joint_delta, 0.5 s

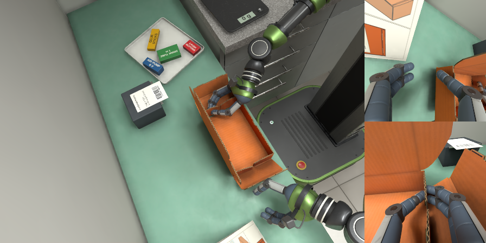R joints -13 -18 89 84 -28 14, 506 -104 839, 90 -2 -44, -2 -100 0, 0, tips 0 -5 144, 12 8 145, -12 8 146. L joints 24 -3 90 73 -87 55, 529 223 886, 56 -36 -74, -2 -91 42, 45, tips 0 31 145, 12 -30 147, -12 -30 146. Torso joints 713. Base. Camera 669 244 1656, -6 -40 -91, -90 42 -13

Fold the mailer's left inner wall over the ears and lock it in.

R499502493509501489500t500526484i500478488m500479488 L354436584455658536501t500500500i500500500m500500500 B500500500
